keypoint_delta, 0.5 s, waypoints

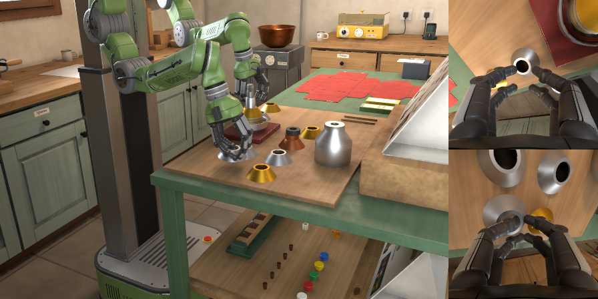R 23 419 1010, 30 95 -11, 90 -32 -31, 1, tips 18 -9 147, 18 8 146, -18 8 146, -18 -5 146. L 93 396 1423, 23 96 14, -84 26 -48, 23, tips 19 21 146, 18 -18 146, -18 -18 146, -18 18 145. Base. Camera 481, -1 38 93, 100 3 0

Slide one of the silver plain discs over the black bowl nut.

R610476592519493495510494498t500512494i500483492m500484492r500517491 L519526524507499504513492509t500500501i500497501m500497501r500503501 B500500500
